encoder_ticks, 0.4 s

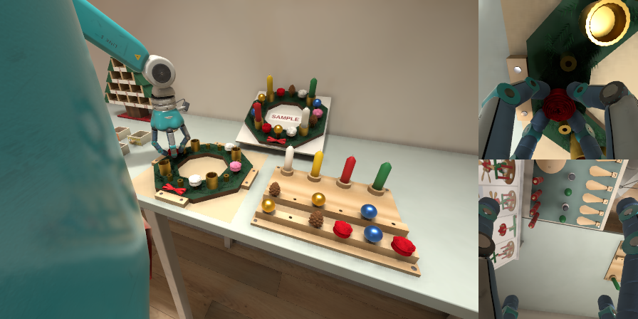R joints 101 56 -73 75 -74 104 133, 520 -255 406, 0 0 -100, 0 100 0, 126, tips 0 -73 123, 72 0 123, 0 72 123, -72 0 123. L joints -10 96 -30 97 -88 50 -9, 251 618 32, 0 1 -100, 98 -19 0, 27, tips 0 20 123, 20 0 123, 0 -20 123, -21 0 123. Torso joints 555. Base. Head 57 31. Camera 126 75 314, 47 72 -51, 83 -55 0
3195,2681,1223,2896,1205,3233,3558,126,0,-73,123,72,0,123,0,72,123,-72,0,123,1936,3144,1703,3151,1049,2614,1950,27,0,20,123,20,0,123,0,-20,123,-21,0,123,555,0,0,2048,2692,2400

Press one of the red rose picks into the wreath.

3195,2681,1223,2896,1205,3233,3557,126,0,-73,123,72,0,123,0,72,123,-72,0,123,1919,3206,1722,3196,1092,2607,1966,34,0,23,123,23,0,123,0,-23,123,-23,0,123,555,0,0,2048,2691,2400
